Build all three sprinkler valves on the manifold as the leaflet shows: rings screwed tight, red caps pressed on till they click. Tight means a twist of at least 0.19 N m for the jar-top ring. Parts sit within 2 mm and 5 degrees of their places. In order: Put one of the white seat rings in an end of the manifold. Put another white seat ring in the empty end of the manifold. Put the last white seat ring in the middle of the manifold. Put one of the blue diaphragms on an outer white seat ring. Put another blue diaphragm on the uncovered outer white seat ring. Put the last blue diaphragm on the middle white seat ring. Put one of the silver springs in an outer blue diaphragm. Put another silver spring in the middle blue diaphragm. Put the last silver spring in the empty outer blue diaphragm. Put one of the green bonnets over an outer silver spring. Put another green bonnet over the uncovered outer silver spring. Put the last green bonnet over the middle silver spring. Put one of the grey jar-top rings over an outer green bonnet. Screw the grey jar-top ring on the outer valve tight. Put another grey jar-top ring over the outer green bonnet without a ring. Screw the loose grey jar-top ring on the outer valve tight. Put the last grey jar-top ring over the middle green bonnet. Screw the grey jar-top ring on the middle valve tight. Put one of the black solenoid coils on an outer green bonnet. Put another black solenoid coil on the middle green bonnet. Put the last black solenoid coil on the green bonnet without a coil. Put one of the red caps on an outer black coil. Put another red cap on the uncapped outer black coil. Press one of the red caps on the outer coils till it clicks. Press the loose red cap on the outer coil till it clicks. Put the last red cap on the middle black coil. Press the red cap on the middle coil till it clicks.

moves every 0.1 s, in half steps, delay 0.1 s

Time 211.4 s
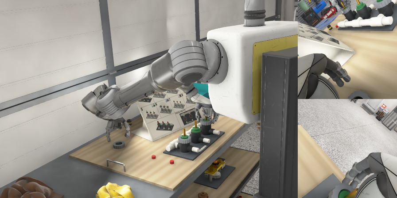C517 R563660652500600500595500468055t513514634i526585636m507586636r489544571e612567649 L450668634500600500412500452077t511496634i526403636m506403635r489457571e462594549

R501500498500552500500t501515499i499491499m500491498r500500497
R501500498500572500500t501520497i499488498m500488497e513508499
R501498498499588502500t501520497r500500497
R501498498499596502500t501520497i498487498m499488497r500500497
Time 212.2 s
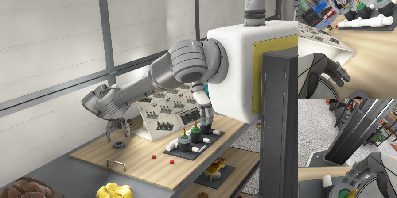C517 R563660652500600501510501400052t513516634i526584635m506585635r489544564e625568650 L450667634500600500412500452077t511496634i526403636m506403635r489457571e462594549

R500500500499600502500t501520497r500501497
R499498502499600502500t501520497
R501498503501600503500t500520497r500501498e578482490
R501500503501592503500t500520497r499502499
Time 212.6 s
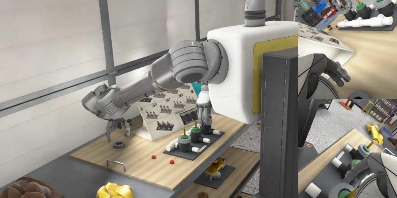C517 R563660652501600500442501419052t513516634i526584635m506585635r489545561e643566649 L450667634500600500412500452077t511496634i526403636m506403635r489457571e462594549

R501500503501576503500t500519497m500488497e544468495
R501498503500554504500t500519497
R501498503500536504500t500519497
R502498501501520503500t500519497
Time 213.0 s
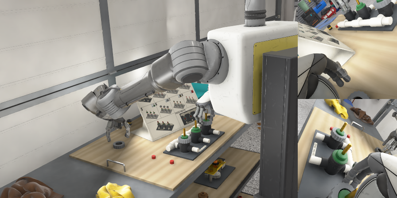C517 R562660652500600499410500456052t513516634i527584635m507585635r488547560e653560648 L450668634500600500412500452077t511496634i526403636m506403635r489457571e462594549

Rt500519497
R502498501502502501500t500519497
Rt500519497
Rt500519497
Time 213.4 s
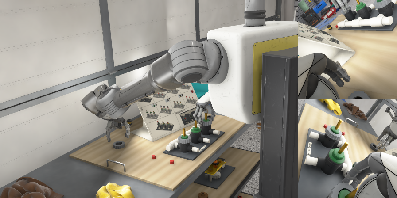C517 R562660652500600500408500461052t513516634i527584635m507585635r488547560e654559648 L450667634500600500412500452077t511496634i526403636m506403635r489457571e462594549

Rt500519497
R501498498500500500500t500519497
Rt500519497
Rt500520496
Rt500520496
R501498498500500500500t500520496
Rt500520497
Rt500520497
Rt500520497
Rt500514498i499491499m500492498
R502498501502500501500t500504500i500497500m500498500
R501498503504498502500t500499500i500501500m500501500
R501498503502496501500
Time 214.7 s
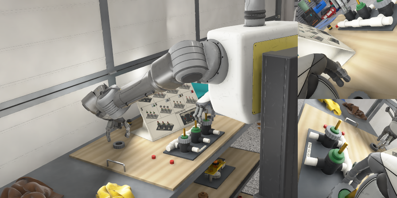C517 R562660652500600499408500462053t513516634i527584636m507585635r488547560e654558648 L450668634500600500412500452077t511496634i526403636m506403635r489457571e462594549

R502498501502492501500t500499500i499500500
R503500499500482500500t500499500i499500500m500501500
R503500499500464500500t500497500i499502500m500502500
R501500498500432500500m500503500
